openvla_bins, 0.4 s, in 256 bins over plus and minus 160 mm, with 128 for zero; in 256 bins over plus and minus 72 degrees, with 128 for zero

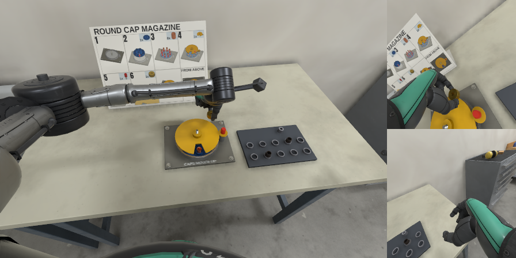R 500 43 454, -45 4 89, 75 -52 41, 25, tips 15 19 124, 15 75 126, 6 43 74, -10 40 66, -21 39 59. L 61 -54 613, 1 63 78, 18 76 -62, 13, tips 15 -28 125, 15 -66 126, 7 -45 63, -10 -42 56, -22 -42 51. Base. Head 13 49. Camera 532, -1 -63 -78

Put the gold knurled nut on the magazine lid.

128 128 128 128 128 128 66 128 128 128 128 128 128 128 128 128 128 128 128 128 128 128 93 154 99 128 127 127 0 128 128 128 128 128 128 128 128 128 128 127 127 128 128 128 128 128 128 128 128
